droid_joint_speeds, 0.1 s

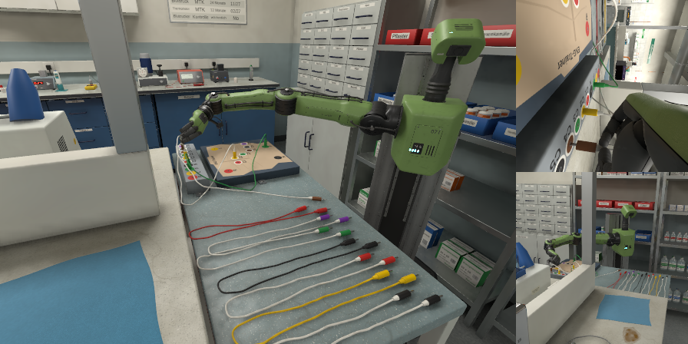R joints -20 99 33 57 36, 444 -782 86, 65 -54 -53, 70 70 13, 0, tips 14 38 107, 19 52 109, 7 45 63, -10 43 56. Torso joints 467. Base. Camera 1115 -137 411, -80 -39 -45, -44 90 1

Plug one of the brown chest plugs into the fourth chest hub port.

[0.00, 0.00, 0.00, 0.00, 0.00, 1.00, 0.000, 0.000, 0.000, 0.000, 0.000, 0.000, 0.000, 0.000, 0.000, 0.000, 0.000, 0.000, 0.000, 0.000, 0.000, 0.00]
